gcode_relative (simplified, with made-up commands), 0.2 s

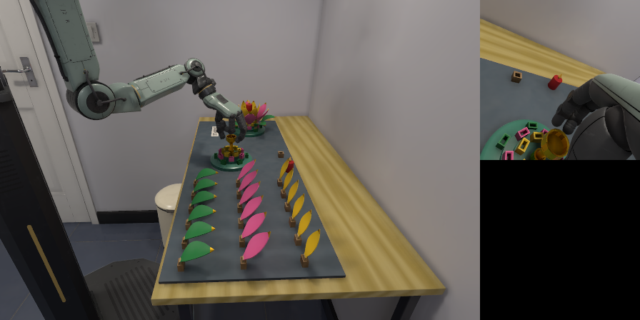R 515 -79 115, 4 -4 -100, 38 -92 5, 50, tips 19 21 149, 31 91 150, 8 91 150, -13 48 79. Base. Camera -52 -815 509, 56 68 -47, 77 -64 0

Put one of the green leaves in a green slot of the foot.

G91 G1 X0.0 Y0.0 Z0.0 A0.0 B0.0 C0.0 S50.6
